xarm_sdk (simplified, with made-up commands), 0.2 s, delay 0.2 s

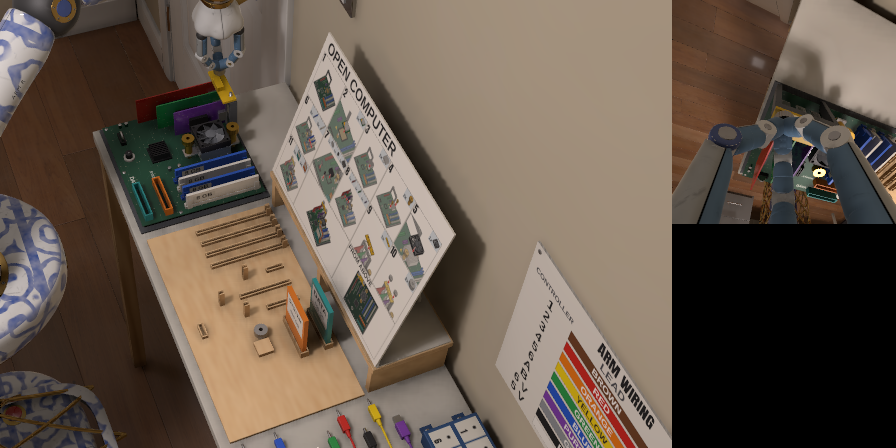R 596 305 120, 0 0 -100, -14 -99 0, 0, tips 0 -6 144, 4 2 145, -5 2 145. Base. Camera 121 -1083 1516, 29 55 -78, 91 -40 6
arm.set_servo_cartesian([596.1, 304.6, 119.6, -179.8, -0.2, -8.0])
arm.set_gripper_position(0)
arm.move_thumb(0.0, -6.3, 144.3)
arm.move_index(4.3, 2.1, 144.6)
arm.move_middle(-5.2, 1.8, 144.5)
base.move(0.0, 0.0, 0.0)

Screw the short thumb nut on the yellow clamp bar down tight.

arm.set_servo_cartesian([595.7, 304.3, 113.3, -180.0, -0.1, -52.1])
arm.set_gripper_position(284)
arm.move_thumb(0.0, 22.0, 122.1)
arm.move_index(-32.0, -18.5, 105.5)
arm.move_middle(30.7, -17.7, 106.1)
base.move(0.0, -0.1, 0.0)
